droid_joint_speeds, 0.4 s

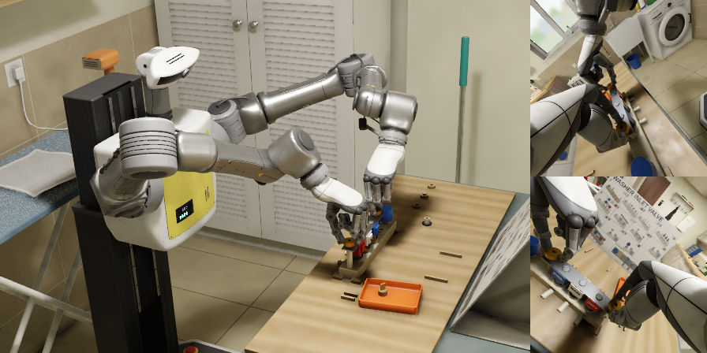R joints 123 62 -109 130 69 -58 94, 598 -98 109, 4 -1 -100, 99 12 3, 10, tips 15 31 134, 17 66 136, 7 48 72, -11 44 63. L joints 95 59 -70 106 121 -59 -22, 597 57 109, 0 -3 -100, -5 100 -3, 9, tips 16 -32 134, 17 -68 135, 7 -47 71, -11 -45 62. Torso joints 534. Base. Camera 1183 -1477 954, -45 79 -42, 88 47 -6

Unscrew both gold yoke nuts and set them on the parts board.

[-0.10, 0.20, 0.05, -0.22, 0.81, 0.88, -2.09, 1.00, 0.000, 0.000, 0.000, 0.000, 0.000, 0.000, 0.000, 0.002, -0.007, 0.000, 0.001, -0.002, 0.32, 0.17, -0.57, 0.61, -1.40, 0.37, 2.39, 1.00, 0.000, 0.000, 0.000, 0.000, 0.000, 0.000, 0.000, -0.004, -0.005, 0.000, -0.003, -0.002, 0.000, 0.000, 0.000, 0.000]
